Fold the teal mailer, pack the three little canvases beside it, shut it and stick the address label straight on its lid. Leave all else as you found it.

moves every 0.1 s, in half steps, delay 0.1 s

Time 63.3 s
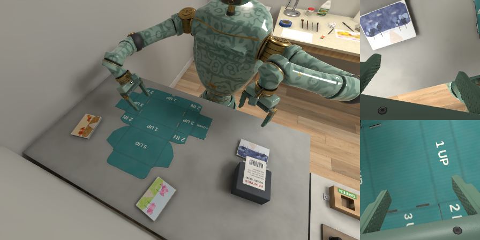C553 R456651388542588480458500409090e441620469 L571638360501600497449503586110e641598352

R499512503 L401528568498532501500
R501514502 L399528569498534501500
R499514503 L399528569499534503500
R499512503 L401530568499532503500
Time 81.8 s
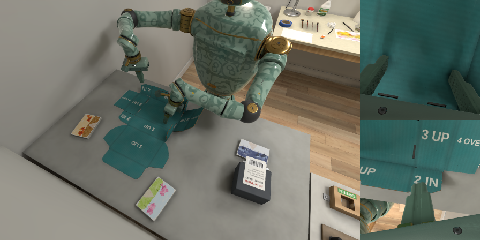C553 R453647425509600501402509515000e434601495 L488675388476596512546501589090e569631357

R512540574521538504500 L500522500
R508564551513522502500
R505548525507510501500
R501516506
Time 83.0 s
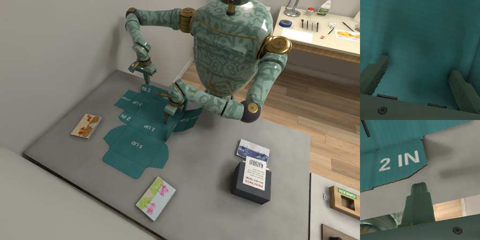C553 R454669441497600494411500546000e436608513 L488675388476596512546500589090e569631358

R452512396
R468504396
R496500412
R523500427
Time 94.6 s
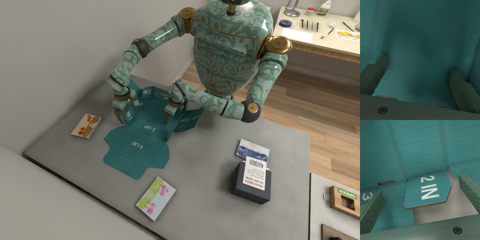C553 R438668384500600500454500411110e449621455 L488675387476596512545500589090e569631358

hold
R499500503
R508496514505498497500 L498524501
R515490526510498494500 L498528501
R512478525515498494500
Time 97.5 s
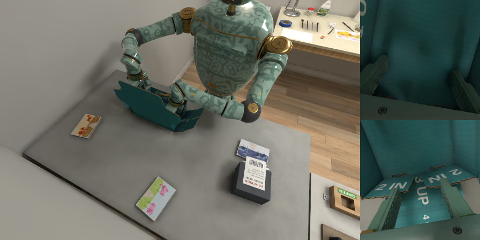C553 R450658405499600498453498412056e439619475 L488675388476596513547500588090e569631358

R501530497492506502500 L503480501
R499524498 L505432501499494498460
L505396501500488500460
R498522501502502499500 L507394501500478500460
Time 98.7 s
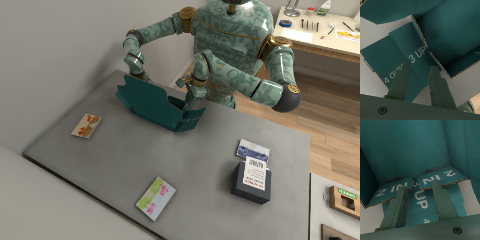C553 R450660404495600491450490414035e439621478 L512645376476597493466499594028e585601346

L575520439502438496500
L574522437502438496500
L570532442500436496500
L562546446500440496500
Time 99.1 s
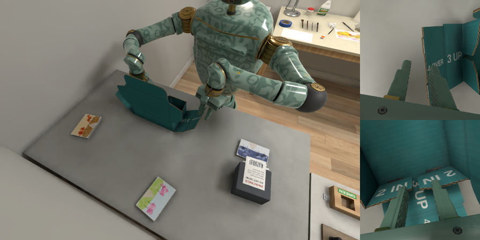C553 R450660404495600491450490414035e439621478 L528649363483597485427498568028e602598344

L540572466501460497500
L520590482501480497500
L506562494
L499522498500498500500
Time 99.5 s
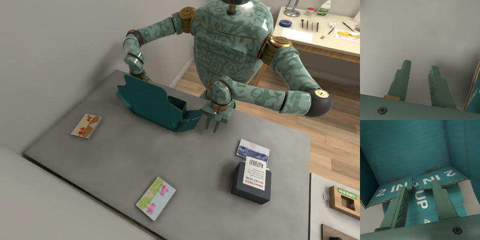C553 R450660404495600491450490414035e439621478 L536664357490598482412500547028e610603343

hold
hold
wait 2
L495500499
hold
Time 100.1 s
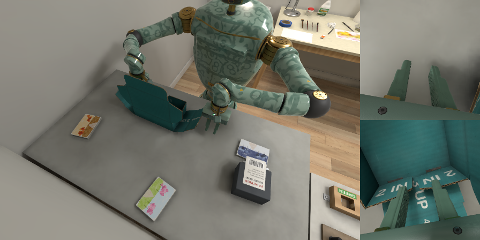C553 R450660404495600491450490414035e439621478 L536665357489598482412499547028e610605343

L497502499
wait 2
L451460523497500499512
L405426547494500501528
L398440551492500502500
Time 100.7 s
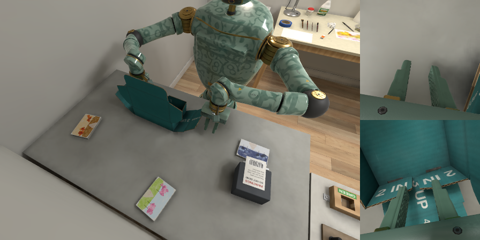C553 R451660404495600492450490414035e439621478 L532662359489598481412500547035e605603343

L416470543493500504500e409478518
L422474537491500505500e416482522
L422470537491500505510e420474529
R500522500 L432484534491502505500e432486527
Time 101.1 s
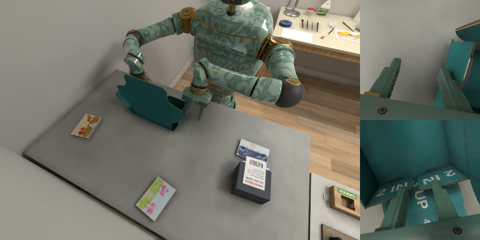C553 R450660404495600492450490414034e438621478 L513652369487596475412501547055e583595347

L448510525491502505500
L456536520494500506500
L460550518495502507500
L469552511498508522500
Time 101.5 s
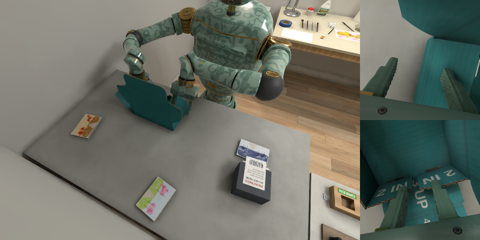C553 R450660404495600492450490414034e438621478 L501653375484594468412501547065e570594353

L479544500504514535479
L484532500502512531500
L483522503495506519480
L488530502488502507500
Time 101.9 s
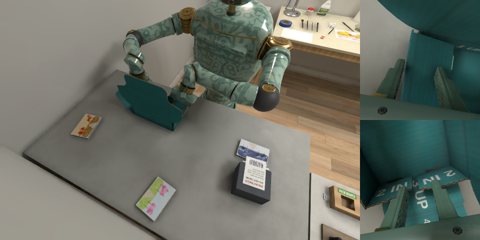C553 R450660404495600492450490414034e438621478 L496661377464588470417484553044e573606350

L497540499485496497494
L500552496482490489500
L499552494481488488494
L508530491486490487500
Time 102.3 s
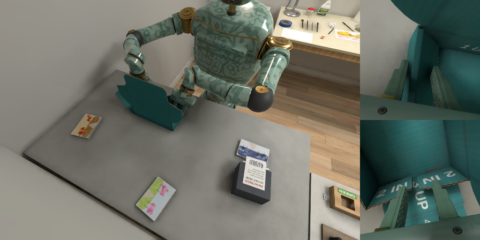C553 R451660404495599491450490414035e438621478 L495667377465584459415490552034e568608353

L515508487492492491471
L514502488496494493500
R498516501 L508506491
R492478507 L503516494
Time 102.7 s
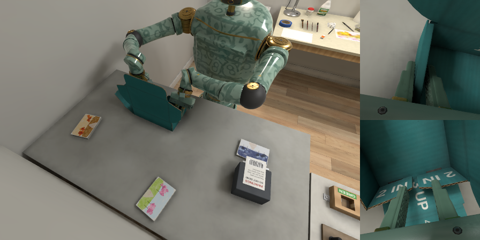C553 R450660404495599491450490414034e438621478 L497670376472583451412499547012e564607355

R482440513502504499493 L501528495501500497497
R464442518498524497500 L501536495
R447474521494546494500 L501544495
R436496521494558494500 L501546495502498499508
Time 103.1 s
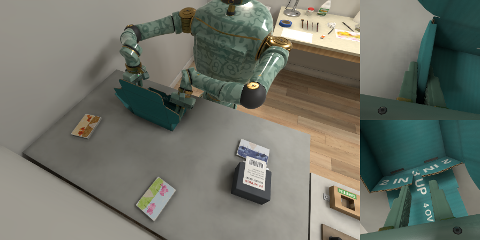C553 R447651407496600492443491418028e437615480 L497670376473582450412500548009e564608356

R436500521493562495500 L501538495
R438500521493562495500 L501526493
R440500520492562493500e496502534 L501524493
R438502521493562495500
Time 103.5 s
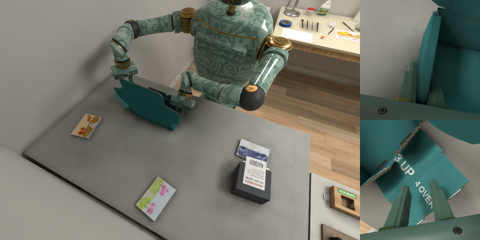C553 R433650412496599488413491452028e435613489 L497674376474584452412499547010e564610356

R438502521493562495500
R440502520493562495500
R440506520493562495500
R448520518493560495500
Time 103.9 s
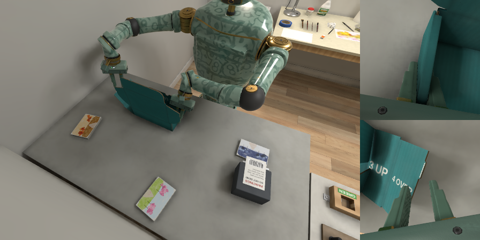C553 R420650417494599484400494499028e434612495 L497674376474584453412500547010e564610356

R458538515493558495500
R473562509495548496500
R489576504496534498500
R496552500497516499500
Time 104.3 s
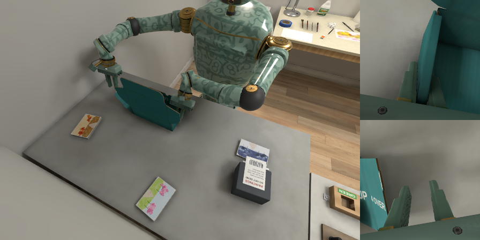C553 R411658421491598482408499540028e435615499 L497674376474584453412500547009e564610356

hold
hold
hold
R499502498
hold
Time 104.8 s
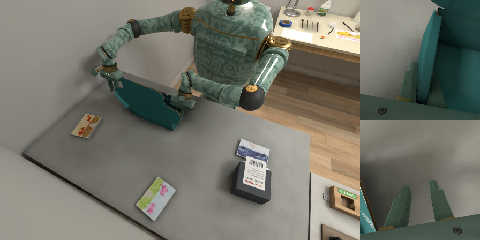C553 R411664421490598481412500547028e435617500 L497674376474584453412500547009e564610356

hold
R498504497
hold
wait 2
R541462474497502502512
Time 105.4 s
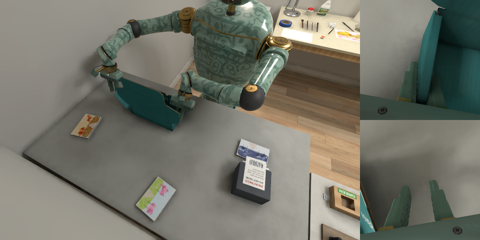C553 R411665421490598482411500547028e435618500 L497674376474584453412500547009e564610356

R581428452495502503528
R586436449493500504500
R578462455492500502500
R575470457492500502500
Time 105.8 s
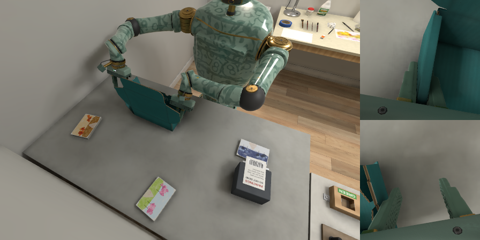C553 R426653412487597477412500547056e435614496 L497674376474584453412499547009e564610356

R576466456491500505510
R563484464491500505500
R549510472492500502500
R542538476492500502500
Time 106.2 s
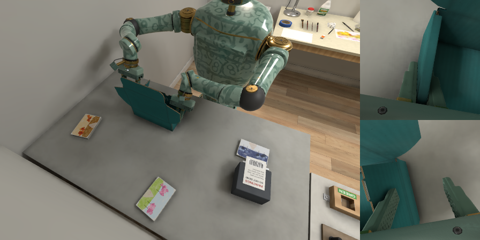C553 R441648404484594471412500548065e435612490 L497674376474584453412499547009e564610356

R537552476491498500500
R528554480483490487500
R514546485474484475479
R510532490476488482500
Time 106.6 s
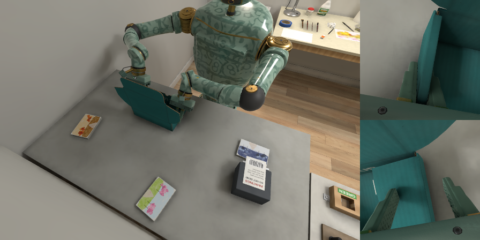C553 R448658400490591460411509544061e436618489 L497674376474584453412499547009e564610356

R510522490483494494492
R507532492489498504500
R496540498492504514495
R494548501496510521500
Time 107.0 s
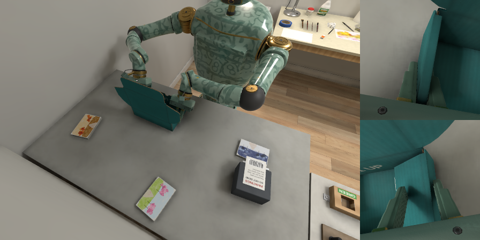C553 R449662399492585448409516539035e437625496 L497674376474584453412500547009e564610356

R495550499499512523494
R485530502504510519500 L500522491494500501500
R480512505504508511490
R481504504504504507472
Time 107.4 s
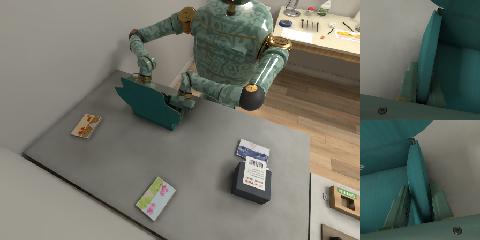C553 R448669399476583449411503546025e438629495 L497674376475584453412500547009e564610356

hold
R488506500
R496508498
R496518498
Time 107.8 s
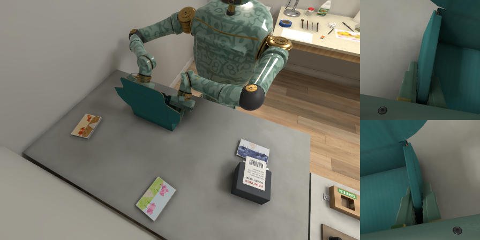C553 R446668400474583450412501547009e438629496 L497674376475584453412500547010e564610356

R496528498503502501497
R496536498
R496544498
R496548498502502499508
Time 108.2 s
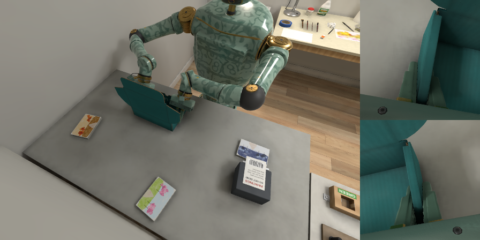C553 R446669400474582450412500547010e438629495 L497674376474584453412500547009e564610356

R496550498
hold
hold
hold
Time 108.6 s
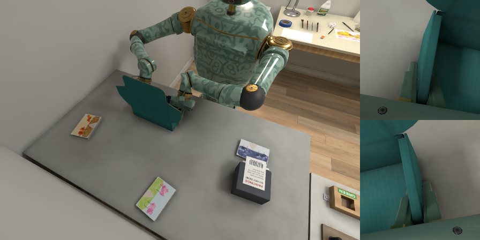C553 R447673400474584451412500547010e438630495 L497674376475584453412500547009e564610356

R495508496 L495506491
R495496496498500501520 L492492493494500501520
R494492494 L492490493
hold
hold
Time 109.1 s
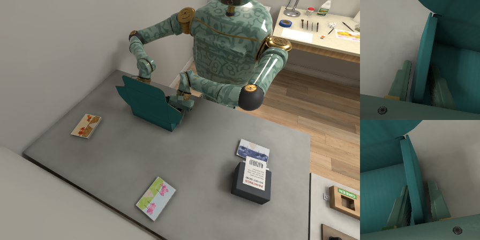C553 R446672399475584451412500547030e438630495 L496673375475584452412501547029e563609356

R501500502
hold
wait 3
R501500502 L503500501
L505500501
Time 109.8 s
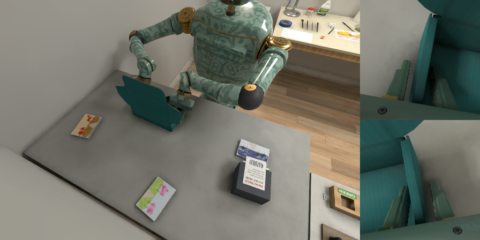C553 R446672399474583451412500547029e438630495 L496673375474583450412501547029e563609356

hold
R501500502
hold
hold
R500452500 L500450500
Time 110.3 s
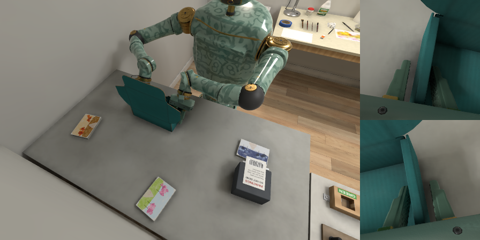C553 R446671400474583451412500547029e438630496 L497673375474583450412501547029e563609356

R500402500 L501398502
R499384503 L506378503
R493392511502500499500 L519390501502502499540
R473424541510500494500 L556428501501512495540e553452479
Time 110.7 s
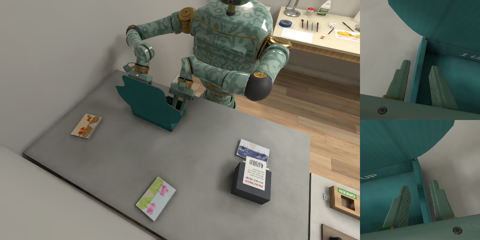C553 R446652400474583451412500547029e436622494 L498653376474583450412500547029e565597355

R457458573522502490500 L596468503503524489540e584486461
R446484591537502481500 L616494498506540483535
R440498592551500473500 L619508487507554475500
R429502586559500471500 L615514467506560474500
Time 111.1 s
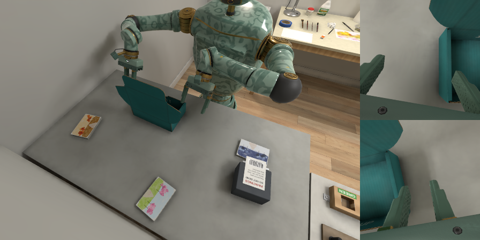C553 R436644416483594469412500548029e435612502 L518646375471587460426506567100e582592348

R426502577556500473500 L608514448507560473500
R455500546534500483500 L605512438507558473500
R485500518 L603512434506560474500
L605512433506560474500
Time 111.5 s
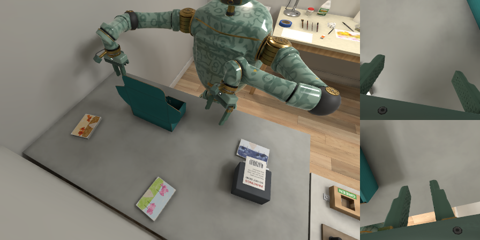C553 R425644429500600499412501547029e434606500 L541648364474594477465513593100e616601344

L605512433507558473500
R498502501 L603512434507558473500
L600512434506560474500
L601510435506560474500
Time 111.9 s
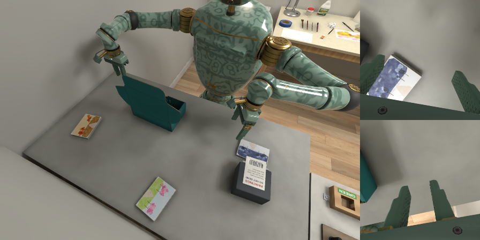C553 R424644429500600500412500547029e434605499 L563651349485599491512511599100e641605351

L596510438506554474500
L561506461503534482500
L522502485
hold
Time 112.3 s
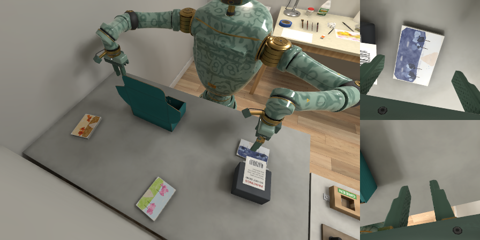C553 R425644429500600500412500547029e434605499 L578652338498600498544503590100e650606356

hold
hold
hold
L498538501498502501500
L497578499
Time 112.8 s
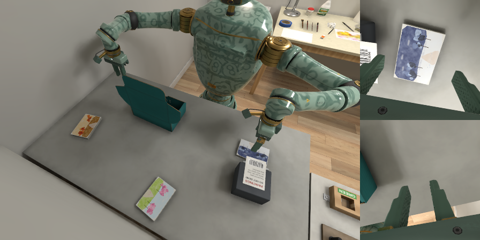C553 R424644429500600500412500547029e434605499 L578653338498600497544504590100e650606356

L499592498500502500500
L498588497499502498500
L499568498
L500544500
